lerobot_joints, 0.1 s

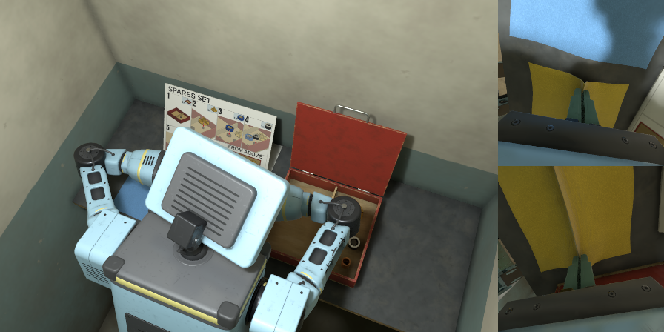R joints 104 15 -98 115 -103 84 13, 351 -5 43, 0 1 -100, 100 -4 0, 2. L joints 99 51 -94 131 73 -85 -11, 358 192 43, 1 -1 -100, 100 -3 1, 2. Torso joints 434. Base. Camera -158 -348 1591, 40 24 -88, 38 -92 -8
{"right_j1.pos": 103.6, "right_j2.pos": 15.5, "right_j3.pos": -98.0, "right_j4.pos": 114.7, "right_j5.pos": -103.1, "right_j6.pos": 84.1, "right_j7.pos": 13.0, "right_grip.pos": 2, "left_j1.pos": 98.8, "left_j2.pos": 50.7, "left_j3.pos": -93.6, "left_j4.pos": 130.9, "left_j5.pos": 72.6, "left_j6.pos": -84.5, "left_j7.pos": -10.6, "left_grip.pos": 2, "t1.pos": 433.9, "forward.pos": 0.0, "left.pos": 0.0, "turn_left.pos": 0.0}

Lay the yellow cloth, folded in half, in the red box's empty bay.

{"right_j1.pos": 107.3, "right_j2.pos": 15.7, "right_j3.pos": -93.8, "right_j4.pos": 116.4, "right_j5.pos": -97.6, "right_j6.pos": 87.5, "right_j7.pos": 13.5, "right_grip.pos": 2, "left_j1.pos": 103.1, "left_j2.pos": 51.1, "left_j3.pos": -89.5, "left_j4.pos": 132.8, "left_j5.pos": 79.8, "left_j6.pos": -88.6, "left_j7.pos": -10.2, "left_grip.pos": 1, "t1.pos": 434.2, "forward.pos": -0.1, "left.pos": -0.2, "turn_left.pos": 0.0}
